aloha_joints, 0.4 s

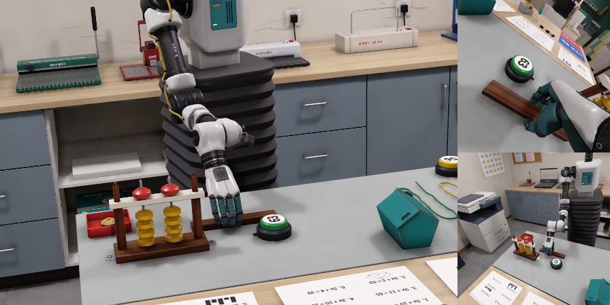R joints 23 -1 72 -4 -57 14, 583 -228 815, 2 9 -100, 98 -19 0, 31, tips 15 22 124, 22 68 126, 4 67 125, -12 67 122, -28 68 110. Torso joints 412. Base. Camera 2211 -931 1590, -87 37 -32, 41 91 -6
[0.407, -0.010, 1.251, -0.066, -0.998, 0.237, 0.32, 0.015, 0.022, 0.124, 0.022, 0.068, 0.126, 0.004, 0.067, 0.125, -0.012, 0.067, 0.122, -0.028, 0.068, 0.110, 0.412, 0.000, 0.000, 0.000]

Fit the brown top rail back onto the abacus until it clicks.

[0.407, -0.010, 1.250, -0.066, -0.998, 0.237, 0.14, 0.016, 0.038, 0.120, 0.020, 0.058, 0.123, 0.004, 0.065, 0.124, -0.012, 0.066, 0.122, -0.028, 0.064, 0.110, 0.412, 0.000, 0.000, 0.000]
